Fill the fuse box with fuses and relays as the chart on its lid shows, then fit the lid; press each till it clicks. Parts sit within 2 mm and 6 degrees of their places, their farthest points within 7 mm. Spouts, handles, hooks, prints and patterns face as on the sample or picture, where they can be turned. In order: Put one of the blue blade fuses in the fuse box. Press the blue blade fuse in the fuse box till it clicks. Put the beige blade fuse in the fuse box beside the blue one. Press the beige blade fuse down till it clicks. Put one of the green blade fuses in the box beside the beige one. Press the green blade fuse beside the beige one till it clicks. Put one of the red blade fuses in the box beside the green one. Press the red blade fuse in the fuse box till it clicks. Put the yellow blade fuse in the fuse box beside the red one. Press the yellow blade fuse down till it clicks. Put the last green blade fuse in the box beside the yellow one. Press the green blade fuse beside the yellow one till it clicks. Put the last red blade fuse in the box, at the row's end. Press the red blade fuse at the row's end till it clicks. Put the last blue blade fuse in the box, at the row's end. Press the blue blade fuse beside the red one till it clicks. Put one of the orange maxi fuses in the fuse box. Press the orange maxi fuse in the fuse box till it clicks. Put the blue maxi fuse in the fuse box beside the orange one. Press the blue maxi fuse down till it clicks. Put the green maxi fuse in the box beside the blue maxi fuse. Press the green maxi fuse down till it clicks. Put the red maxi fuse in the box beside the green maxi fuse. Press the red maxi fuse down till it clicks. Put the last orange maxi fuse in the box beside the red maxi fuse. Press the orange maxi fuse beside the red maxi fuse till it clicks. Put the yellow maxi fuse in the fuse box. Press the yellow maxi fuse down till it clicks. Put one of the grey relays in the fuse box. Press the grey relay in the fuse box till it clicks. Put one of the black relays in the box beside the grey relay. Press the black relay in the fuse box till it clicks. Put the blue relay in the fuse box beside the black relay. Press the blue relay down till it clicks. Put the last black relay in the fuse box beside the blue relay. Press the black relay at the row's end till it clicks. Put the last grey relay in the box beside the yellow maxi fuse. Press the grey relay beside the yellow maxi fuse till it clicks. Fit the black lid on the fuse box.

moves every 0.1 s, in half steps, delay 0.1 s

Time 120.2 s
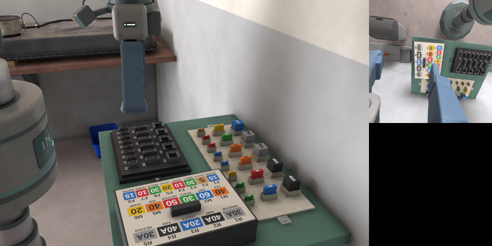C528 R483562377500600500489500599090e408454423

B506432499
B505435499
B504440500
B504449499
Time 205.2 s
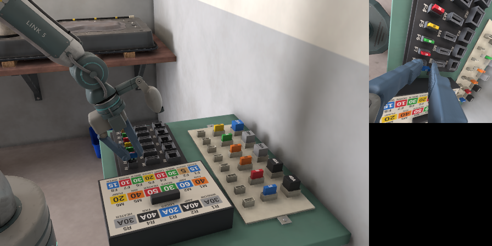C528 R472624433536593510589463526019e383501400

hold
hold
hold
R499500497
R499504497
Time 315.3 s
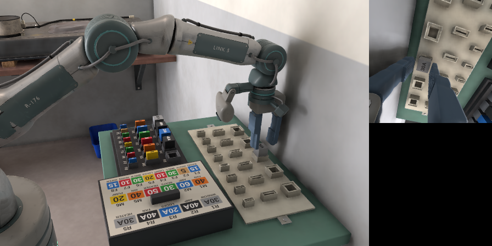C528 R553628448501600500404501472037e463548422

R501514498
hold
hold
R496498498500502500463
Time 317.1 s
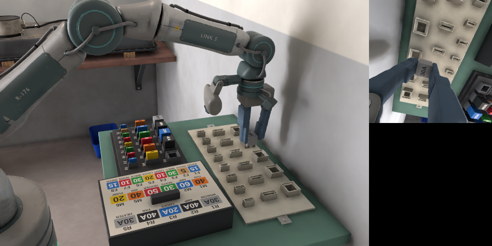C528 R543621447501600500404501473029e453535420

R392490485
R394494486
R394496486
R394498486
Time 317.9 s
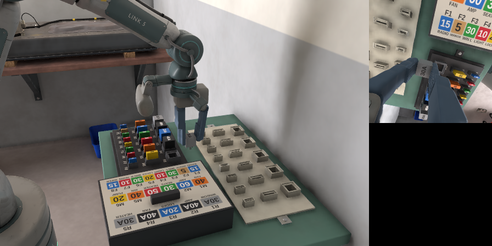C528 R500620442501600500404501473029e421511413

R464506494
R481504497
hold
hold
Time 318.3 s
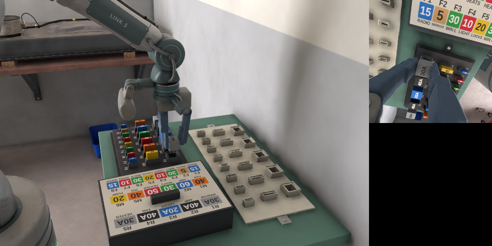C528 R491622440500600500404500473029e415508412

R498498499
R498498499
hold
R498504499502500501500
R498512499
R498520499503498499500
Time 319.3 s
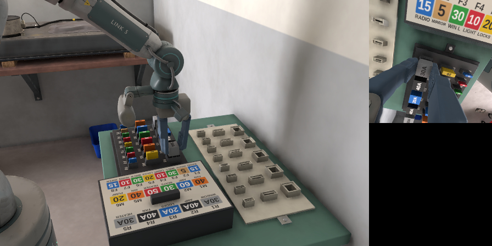C528 R491627440501600502404501472029e417509412

R496542500
R496534498499500506500
hold
hold
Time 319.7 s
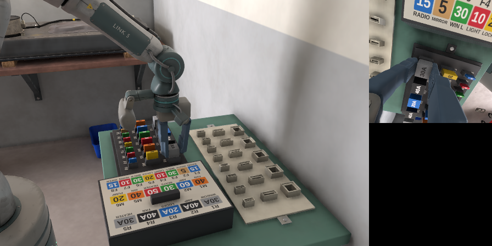C528 R491629441500600502404500472029e419510413

hold
R496512498499500502500
R498500499500500500510
R498498499500500500508
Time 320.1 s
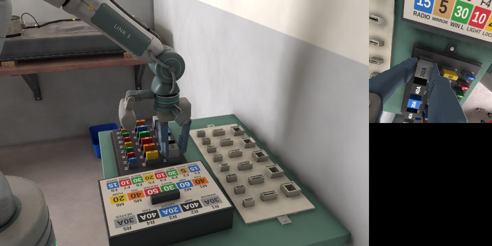C528 R491629441500600502404500472029e419510413

hold
hold
hold
hold
R496452498
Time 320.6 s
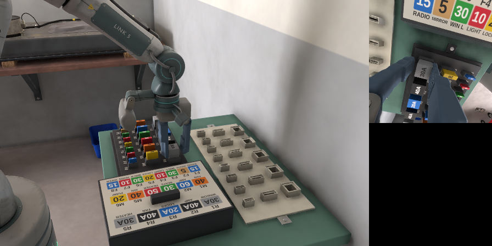C528 R491629441500600502404500472037e418510413

R498414499
R514424503
R532474508
R530520507
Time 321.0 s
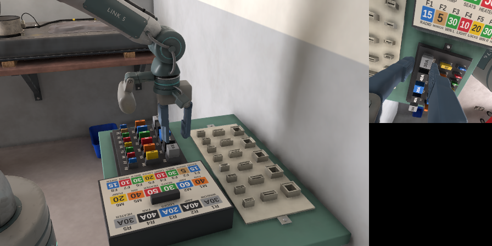C528 R493617441500600502404501472037e413508411

R512538502
R498536499
R498526499
R498524499
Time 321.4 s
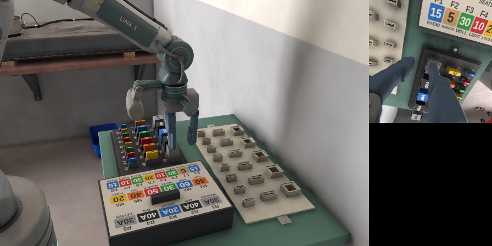C528 R496623442500600501404500472037e419510413

R498534499
hold
R498536499
hold
hold
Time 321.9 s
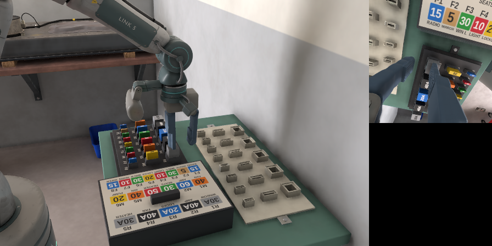C528 R496623442500600501404501472037e420510413

R498508499
R497482496500502500489
R497462485500510500500
R493448467500520500500
R491456445501540503500
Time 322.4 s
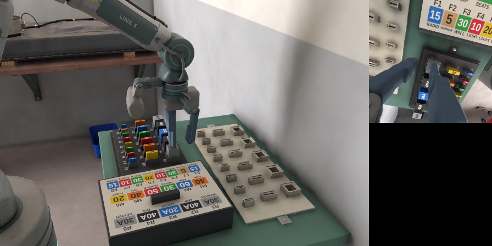C528 R496620441499600501403499475026e418510412

R491470429500558504500
R491482420499570506500
R489488419501574507500
R489492419501576507500
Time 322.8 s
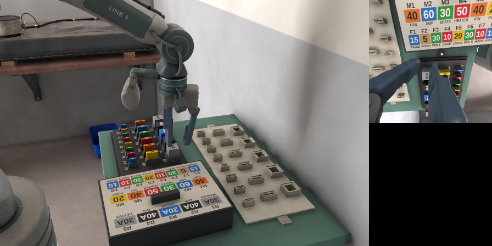C528 R495614428497600502401497511026e414507407

R489498419501576507500
R491500420502576505500
R491504420503574506500
R491506420504574505500
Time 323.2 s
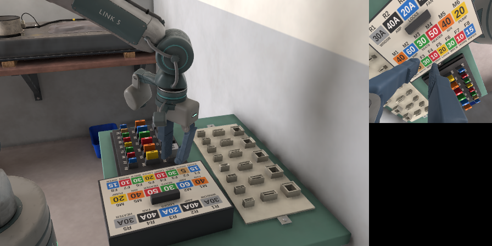C528 R493614412494600506421491561026e412507401

R492510423504570505500
R491510432503556504500
R494512444501538503500
R494510465500520500500
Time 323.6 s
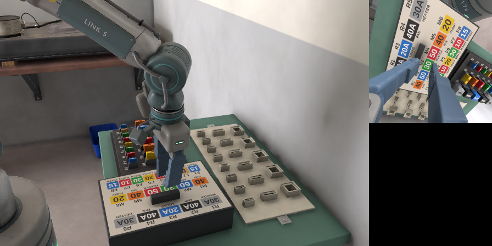C528 R492615396495599513458486590026e412506396

R496506482498508499500
hold
R500500500
hold
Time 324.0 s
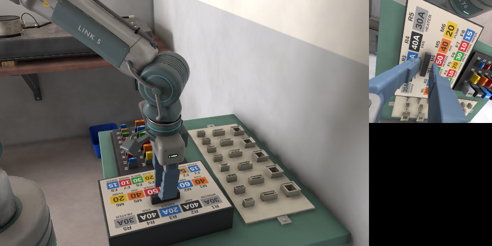C528 R491617391496599513467486594026e412507394

hold
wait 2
R496498503
hold
hold
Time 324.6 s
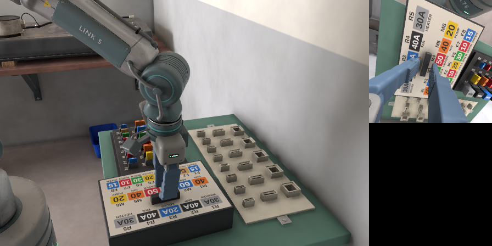C528 R491618391496599513467486593026e412507394

hold
R499512502502500501500
R499524502
R500530500503500499500
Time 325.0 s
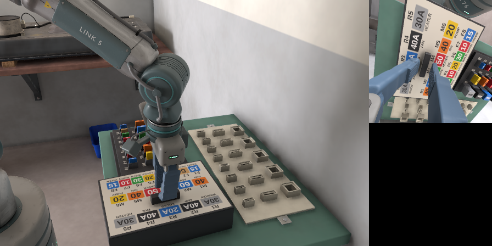C528 R491619391495599514467486593026e412507394

R499524497
R499514497
hold
R497498501
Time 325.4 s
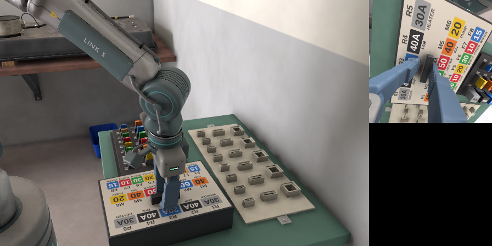C528 R491624391496599515467485593026e415508393

R497496501500500500474
hold
hold
hold
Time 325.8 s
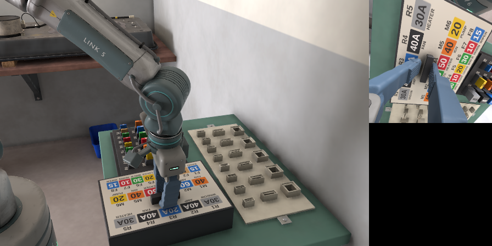C528 R491624391496599515467485593015e415508393

hold
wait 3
R497486501
R497472501
R497450505500494500500
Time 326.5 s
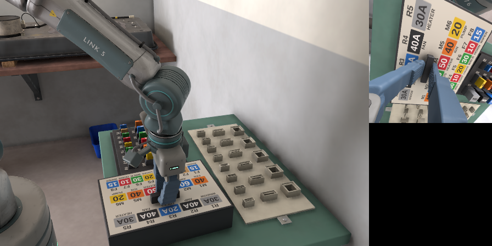C528 R491623391496599514467485593015e415508393

R497432510500488500500
R494418524500474500500
R491414543500462500500
R486424563500452500500
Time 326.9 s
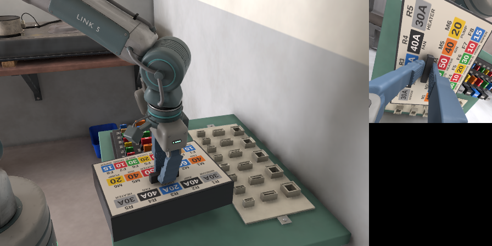C528 R491609394494599514455485588015e410506395

R483438577501446498500
R480456587501442498500
R480468592500442500500
R481482594500442500500
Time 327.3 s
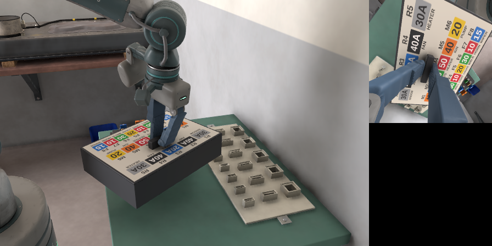C528 R487598410490599509425487564015e404504399

R482490597502442501500
R480498596503442499500
R480502596502442501500
R480508596500442500500
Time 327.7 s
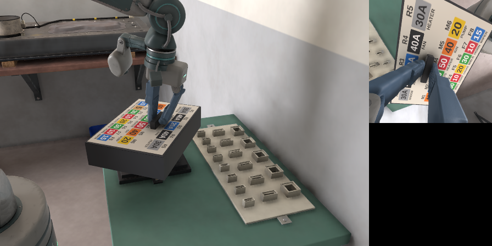C528 R484597429488599504405487528015e404504404

R482512597500442500500
R481516594502446501500
R481520590502452501500
R484520580502462501500
